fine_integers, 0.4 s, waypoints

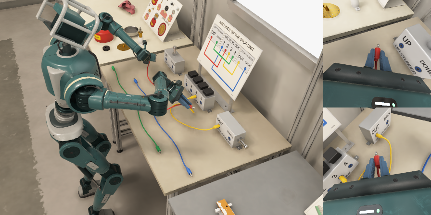R 562 -226 117, 56 -55 -62, -70 -72 0, 15. L 558 323 73, 46 63 -63, 80 -60 0, 15. Base. Camera -78 -1340 1258, 30 68 -67, 92 -39 1
56151,-22561,11737,23775,-9658,11531,1517,55825,32254,7295,-22579,-11358,-10811,1531,0,0,0

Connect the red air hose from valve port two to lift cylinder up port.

58203,-10329,9106,26459,-5113,12727,0,59336,31989,6486,-25956,-6163,-12340,14,2,3,1
